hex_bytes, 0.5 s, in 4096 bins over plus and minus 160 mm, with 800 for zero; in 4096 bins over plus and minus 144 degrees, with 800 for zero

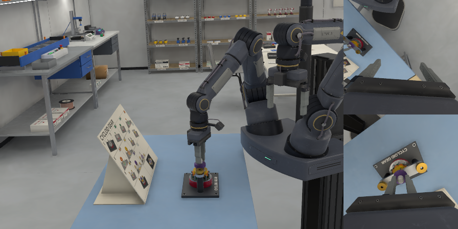R 76 659 1558, 0 100 0, -47 0 -88, 25. L 333 393 1299, 0 100 0, 65 0 -76, 110. Base. Camera 775, -1 29 96, 100 5 0

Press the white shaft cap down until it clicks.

7EA7F973A800800800C6C800800800800800800000800800800
